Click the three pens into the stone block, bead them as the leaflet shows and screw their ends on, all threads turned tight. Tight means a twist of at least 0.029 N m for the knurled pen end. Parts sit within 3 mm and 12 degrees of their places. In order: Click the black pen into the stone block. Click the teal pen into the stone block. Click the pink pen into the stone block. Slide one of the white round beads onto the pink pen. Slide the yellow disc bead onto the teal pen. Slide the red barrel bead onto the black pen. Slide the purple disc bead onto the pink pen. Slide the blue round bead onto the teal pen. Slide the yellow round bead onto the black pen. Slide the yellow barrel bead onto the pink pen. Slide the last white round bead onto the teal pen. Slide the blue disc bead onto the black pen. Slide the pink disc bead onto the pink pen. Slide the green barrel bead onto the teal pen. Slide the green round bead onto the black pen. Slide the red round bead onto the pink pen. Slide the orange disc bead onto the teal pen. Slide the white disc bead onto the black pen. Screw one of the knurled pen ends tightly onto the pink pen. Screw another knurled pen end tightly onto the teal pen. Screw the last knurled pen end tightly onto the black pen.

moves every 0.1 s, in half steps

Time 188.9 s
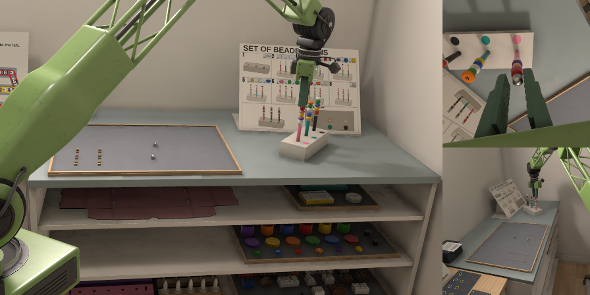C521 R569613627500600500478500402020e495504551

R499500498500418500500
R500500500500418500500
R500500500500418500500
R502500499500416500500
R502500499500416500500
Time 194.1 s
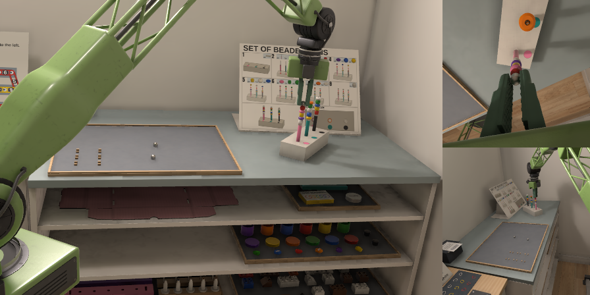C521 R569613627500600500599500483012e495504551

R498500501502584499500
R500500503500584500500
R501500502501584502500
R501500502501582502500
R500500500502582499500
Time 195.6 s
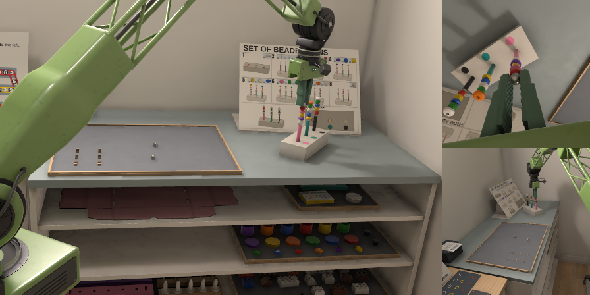C521 R569613627500600500421500439012e495504551

R503500500500582500500
R501500502500582500500
R501500502500584500500
R500500500502584499500
R502500499502582499500
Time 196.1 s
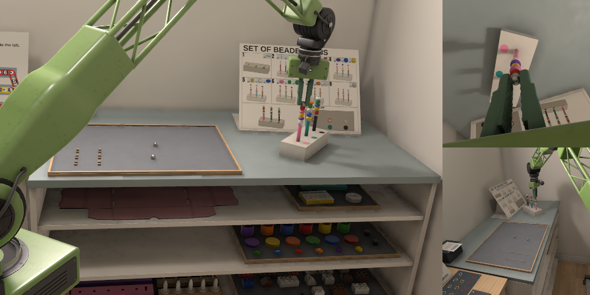C521 R569613627500600500401500511012e495504551

R502500499500582500500
R500500500500562500500
R500500500500530500500
hold
hold
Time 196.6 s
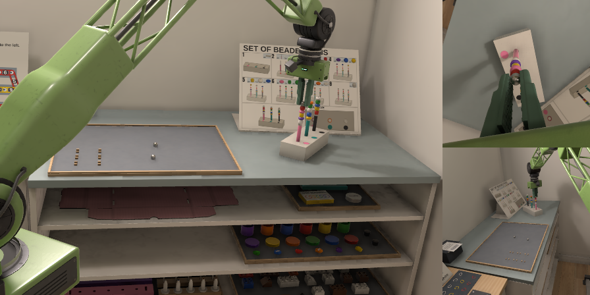C521 R569613627500600500415500552012e495504551

R500500500500498500508
hold
hold
hold
hold
R500500500500480500500
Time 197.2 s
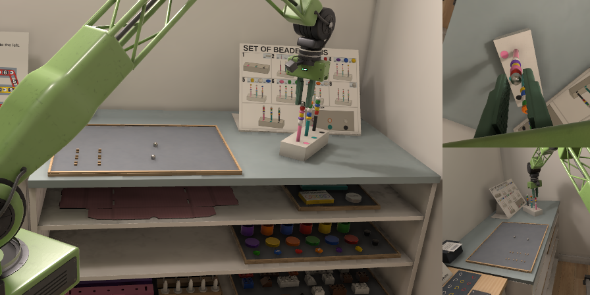C521 R569613627500600500414500551020e495504551

R500500500500446500500
R498500501500424500500
R498500501500416500500
R500500500500416500500
R500500500500418500500
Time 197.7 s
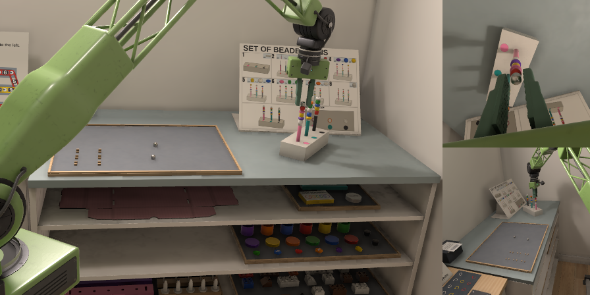C521 R569613627500600500401500490020e495504551

R500500500500418500500
R500500500500416500500
R499500498500416500500
R499500498500416500500
R500500500500418500500
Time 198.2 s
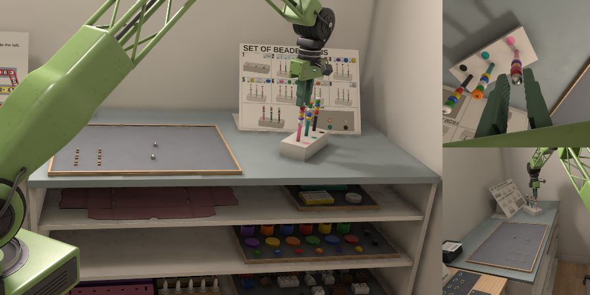C521 R569613627500600500430500429020e495504551

R500500500500418500500
R500500500500416500500
R499500498500416500500
R500500500500418500500
R500500500500418500500
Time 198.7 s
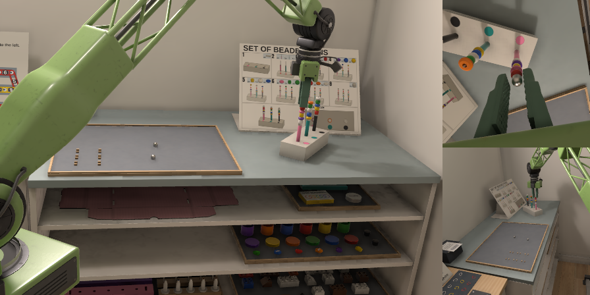C521 R569613627500600500507500400020e495504551

R500500500500416500500
R500500500500416500500
R502500499500418500500
R502500499500418500500
R500500500500416500500
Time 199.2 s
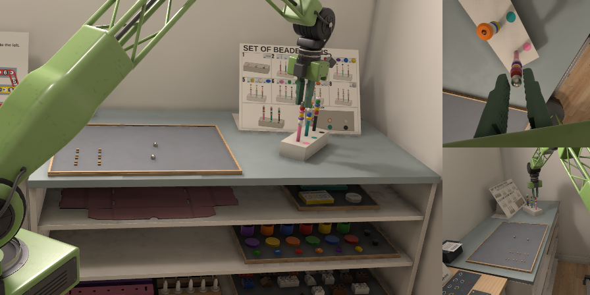C521 R569613627500600500574500433020e495504551

R500500500500416500500
R500500500500418500500
R500500500500418500500
R500500500500416500500
R502500499500416500500
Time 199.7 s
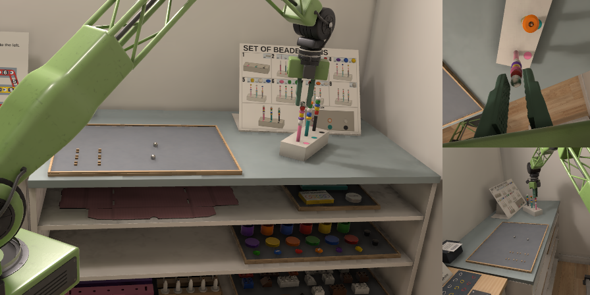C521 R569613627500600500600500504020e495504551

R502500499500416500500
R500500500500418500500
R500500500500418500500
R500500500502416499500
R501500502502416499500
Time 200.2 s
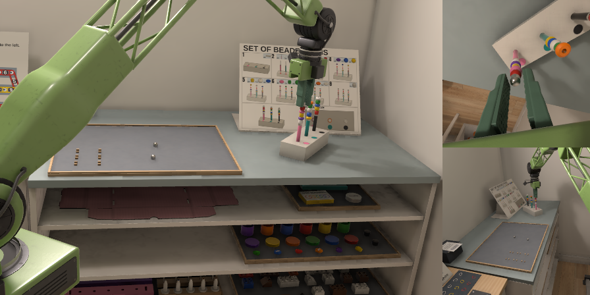C521 R569613627500600500569500573020e495504551

R501500502500418500500
R501500502500418500500
R500500500500416500500
R500498500500416500500
R498502501499418498500
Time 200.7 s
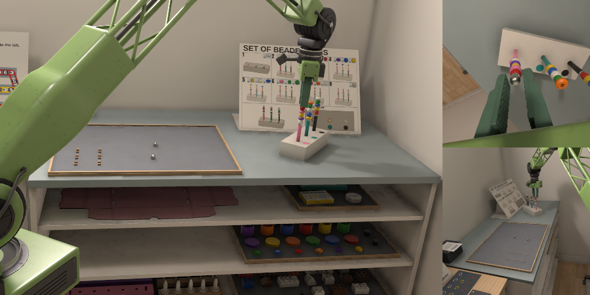C521 R569613627500600500506500600020e495504551

R498500501500418500500
R498500501500418500500
R502500499500444500500
R500500500500478500500
hold
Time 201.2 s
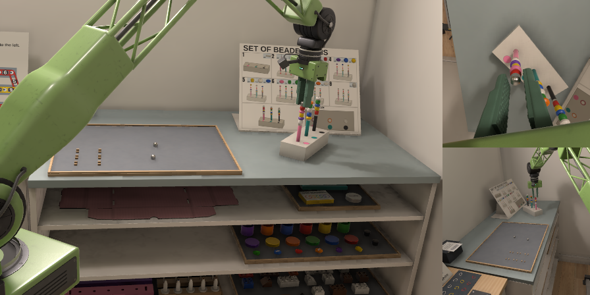C521 R569613627500600500446500584020e495504551

R500500500500500500500
R500500500500500500489
hold
hold
hold
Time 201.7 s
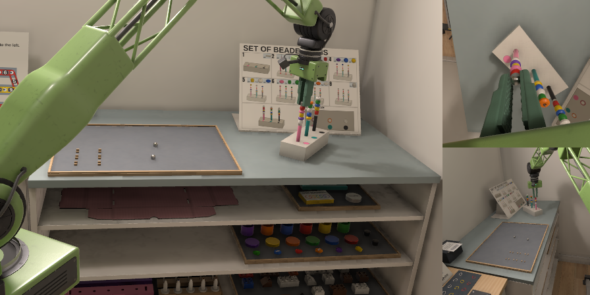C521 R569613627500600500446500584012e495504551

R500500500500502500500
R500500500500528500500
R500500500500560500500
R500500500500578500500
R500500500500582500500
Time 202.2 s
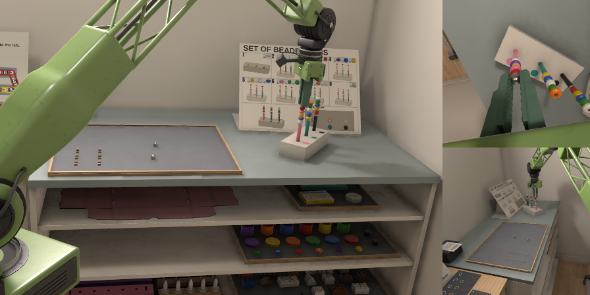C521 R569613627500600500487500599012e495504551

R500500500500582500500
R500500500500582500500
R500500500500582500500
R498500501500582500500
R498500501500582500500
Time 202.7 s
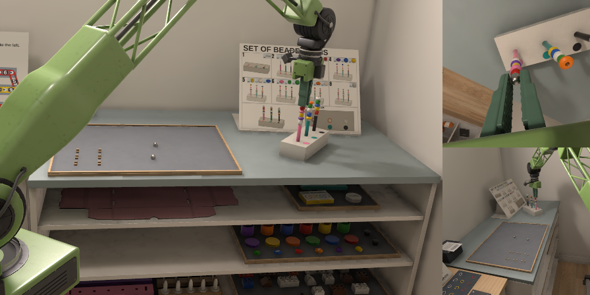C521 R569613627500600500553500585012e495504551

R498500501500582500500
R498500501500582500500
R498500501500582500500
R500500500501582502500
R498500501503582500500
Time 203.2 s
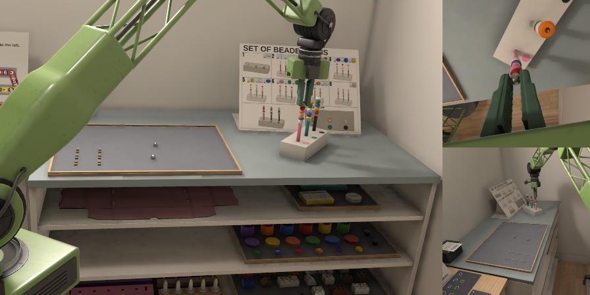C521 R569613627500600500598500518012e495504551

R498500501502582499500
R500500503500582500500
R500500503500582500500
R500500503500582500500
R500500503500582500500
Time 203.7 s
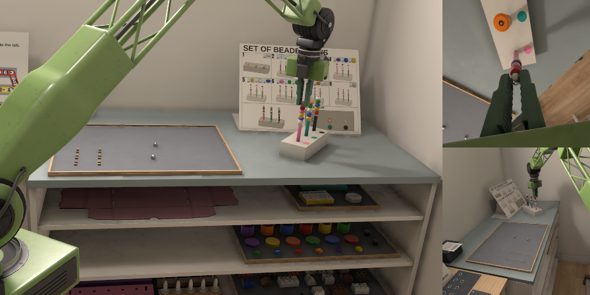C521 R569613627500600500588500452012e495504551

R501500502501582502500
R501500502501582502500
R501500502500582500500
R498500501500582500500
R498500501500582500500
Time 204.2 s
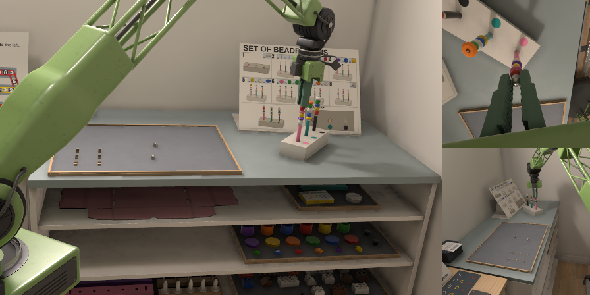C521 R569613627500600500530500405012e495504551

R500500500500582500500
R501500502500582500500
R501500502500582500500
R500500503500582500500
R498500501500582500500
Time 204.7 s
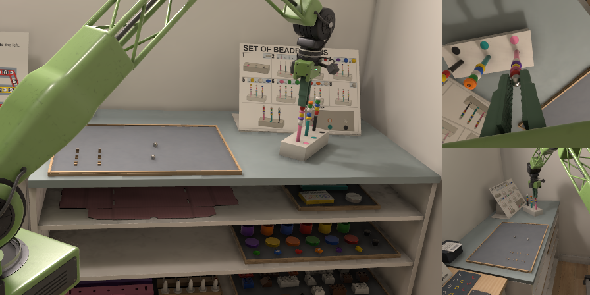C521 R569613627500600500450500413012e495504551

R498500501502582499500
R501500502502584499500
R501500502500562500500
R501500502500528500500
R500500500
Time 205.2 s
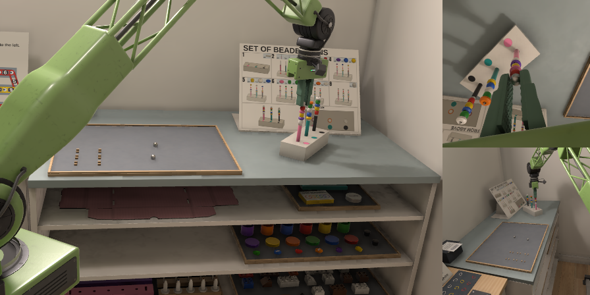C521 R569613627500600500414500448012e495504551

hold
hold
R501500502500500500512
hold
hold
hold
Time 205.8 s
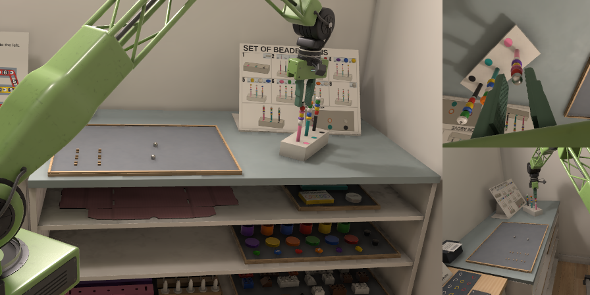C521 R569613628500600500414500448024e495504551

R499496498
R499478498
R494456500
R472444498
R444448496
